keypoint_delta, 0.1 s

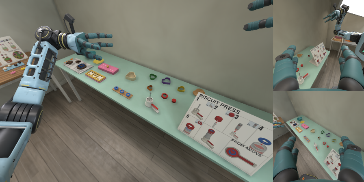R 298 49 267, -24 50 83, 97 9 22, 112, tips 19 -66 131, 19 66 131, -19 66 131, -19 -66 131. L -125 168 413, 99 7 -13, -13 -5 -99, 112, tips 19 66 131, 19 -66 131, -19 -66 131, -19 66 131. Base. Head 0 45. Camera 732, 0 71 71, 100 0 0

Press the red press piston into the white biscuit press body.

R499500499500499500500499500 L499500499500499500500499500 B502498499 E499500
